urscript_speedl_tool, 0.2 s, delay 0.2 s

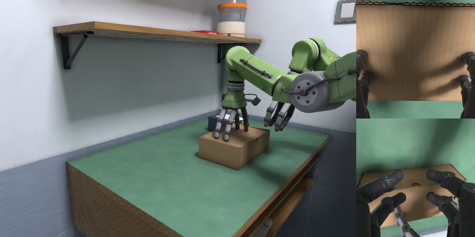R 326 230 802, -32 95 0, -60 -21 -77, 30, tips 18 -23 147, 18 22 146, -18 23 147, -18 -23 146. L 199 274 858, 0 100 0, -65 0 -76, 126, tips 19 73 147, 18 -74 147, -18 -74 147, -18 75 146. Base. Camera 366, 0 26 97, 100 -1 0

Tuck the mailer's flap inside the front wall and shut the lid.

speedl(in_tool([-0.043, -0.251, -0.066, 0.56, 0.22, -1.20]), a=5) # right
rq_move(217) # right
set_thumb([0.000, 0.012, 0.000]) # right
set_index([0.000, -0.007, 0.000]) # right
set_middle([0.000, -0.010, 0.000]) # right
set_ring([0.000, 0.007, 0.000]) # right
speedl(in_tool([-0.015, 0.065, -0.073, 0.03, -0.01, 0.84]), a=5) # left
rq_move(14) # left
set_thumb([0.004, -0.004, 0.005]) # left
set_index([0.000, 0.013, 0.002]) # left
set_middle([0.000, 0.007, 0.001]) # left
set_ring([0.000, -0.012, 0.001]) # left
set_base([0.000, 0.000, 0.00])
